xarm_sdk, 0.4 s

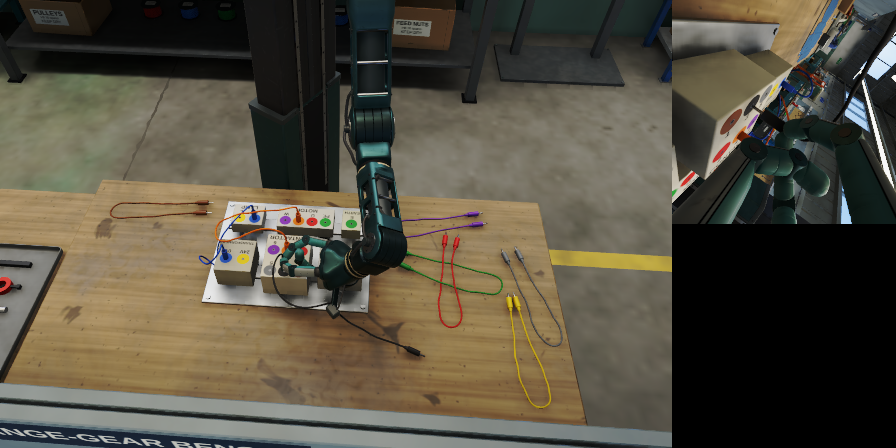R 156 -372 965, -91 -29 -29, -27 -11 96, 14, tips 0 29 105, 8 4 147, -7 4 148. Base. Camera 621 -827 1866, -38 51 -77, 80 60 0
arm.set_servo_cartesian([155.6, -372.4, 965.0, 106.8, 1.1, -72.2])
arm.set_gripper_position(79)
arm.move_thumb(0.0, 28.6, 104.9)
arm.move_index(7.7, 4.4, 147.3)
arm.move_middle(-6.9, 4.0, 147.6)
base.move(0.0, 0.0, 0.0)

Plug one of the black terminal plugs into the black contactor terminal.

arm.set_servo_cartesian([154.6, -372.5, 955.8, 107.0, 1.0, -72.2])
arm.set_gripper_position(2)
arm.move_thumb(0.0, 28.7, 104.9)
arm.move_index(1.3, 0.8, 143.3)
arm.move_middle(-0.5, 1.3, 143.9)
